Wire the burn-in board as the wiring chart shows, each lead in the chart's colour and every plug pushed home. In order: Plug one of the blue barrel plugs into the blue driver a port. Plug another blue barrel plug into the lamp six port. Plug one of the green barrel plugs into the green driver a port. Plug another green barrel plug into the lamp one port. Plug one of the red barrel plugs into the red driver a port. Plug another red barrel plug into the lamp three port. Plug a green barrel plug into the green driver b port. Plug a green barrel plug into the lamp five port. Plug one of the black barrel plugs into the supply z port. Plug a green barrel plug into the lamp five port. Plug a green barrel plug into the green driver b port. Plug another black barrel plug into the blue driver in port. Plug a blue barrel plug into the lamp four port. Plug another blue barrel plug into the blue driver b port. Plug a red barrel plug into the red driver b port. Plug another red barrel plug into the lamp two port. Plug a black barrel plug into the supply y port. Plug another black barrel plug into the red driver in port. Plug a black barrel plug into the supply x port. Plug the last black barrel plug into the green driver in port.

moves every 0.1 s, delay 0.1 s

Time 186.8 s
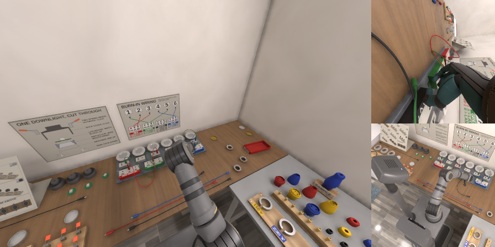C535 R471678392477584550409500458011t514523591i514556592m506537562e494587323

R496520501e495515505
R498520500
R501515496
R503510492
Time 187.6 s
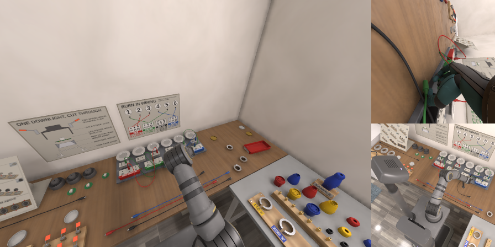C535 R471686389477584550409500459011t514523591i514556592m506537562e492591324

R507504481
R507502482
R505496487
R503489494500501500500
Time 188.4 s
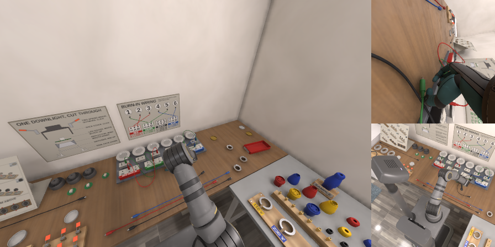C535 R474684382479585549408498462011t514523591i514556592m506537562e493585322

R502493501487519504500
R503494501486520504500
R503494501486521504500
R503494501486521504500
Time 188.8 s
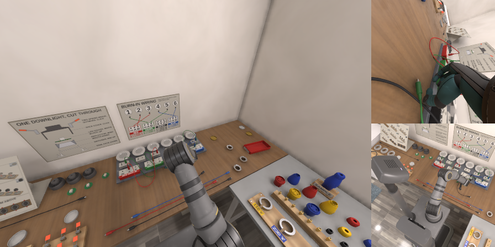C535 R475682382484590540402491481011t514523591i514556592m506537562e494583320

R503495501486521504500
R504495501486521504500
R504496501486521504500
R505496501486521504500
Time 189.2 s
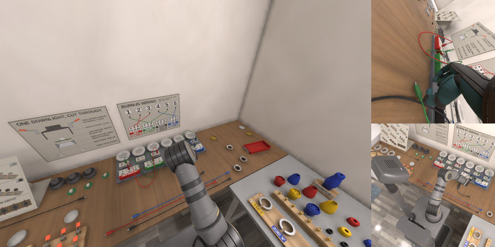C535 R476681382488595530401486505011t514523591i514556592m506537562e495581319

R505497501486520504500e499497497
R505497501486520504500
R505497501486520504500
R506498501486521504500
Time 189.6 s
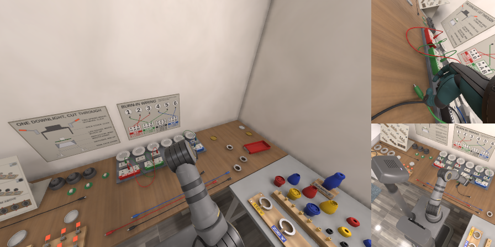C535 R477680381489598517406484529011t514523591i514556592m506537562e495579318

R506498501486521504500
R507499501486521504500
R506500501486521504500
R506501501486521504500
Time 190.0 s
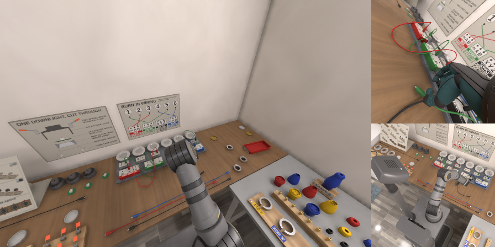C535 R479679381487599505416486552011t514523591i514556592m506537562e495578318

R506502501486521504500
R505503501486520504500
R504504500486520504500
R503504500486519504500
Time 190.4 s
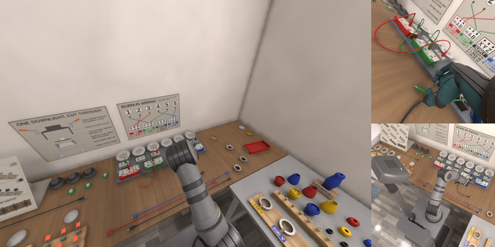C535 R480680381482598493430492571011t514523591i514556592m506537562e496578318

R502503500490515503500
hold
hold
hold
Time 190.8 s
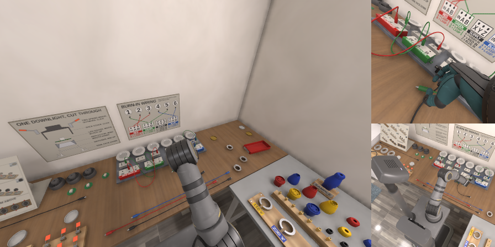C535 R481681381477596485444499583011t514523591i514556592m506537562e496578318

hold
hold
R499505501499493502500
R499510501497486503500
R498515502496480504500
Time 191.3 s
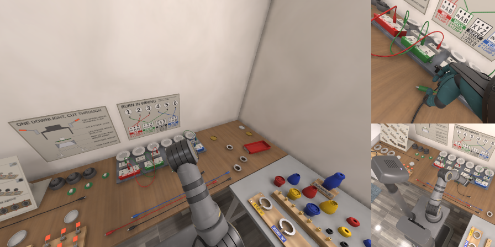C535 R481681381477596484444500583011t514523591i514556592m506537562e496578318

R499516501495479505500
R499515500497484504500
R500513500
R500511500
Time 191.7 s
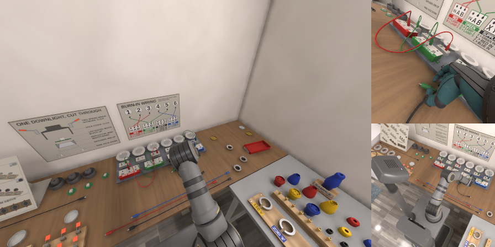C535 R480686381477594475428500569011t514523591i514556592m506537562e498586325

R500508500
R500506500
hold
hold
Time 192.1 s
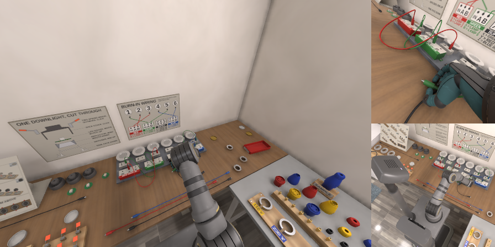C535 R480689381476594474426500567011t514523591i514556592m506537562e498589326

hold
hold
hold
R502499499t500504500i500495500
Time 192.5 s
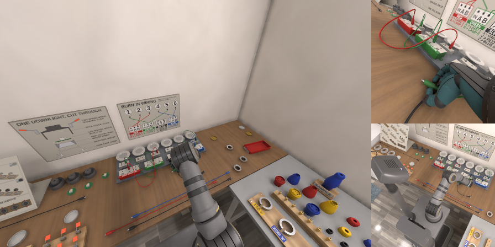C535 R480689381476594474426500567011t514523591i514556592m506537562e498589326

R503498499
Ri501495500
R502498500t500503499i501495500
R501495500i501495500
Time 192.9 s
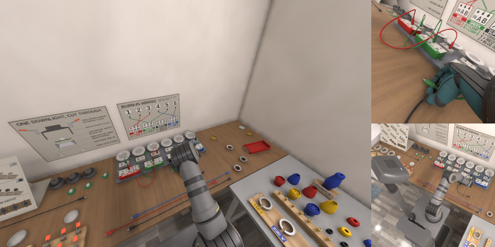C535 R481689381476594474426499567005t515526591i515551592m506537562e498589326

R501491500t500497500i500497500
R501485500t501505497i501493496m500500499
R501480500t502513493i503487492m500500497
R500474500t502519490i503484489
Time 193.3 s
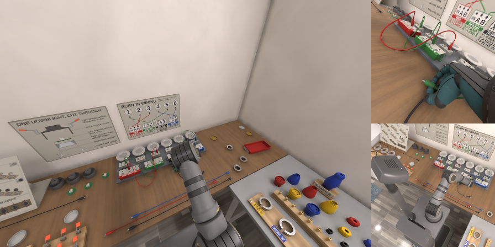C535 R481687380476594474426499567004t515526591i515547592m506537562e498587326

R500471500i503485490m500500497
R500477500499500500500m500500497
Rt502517491i503485490
Rm500500497
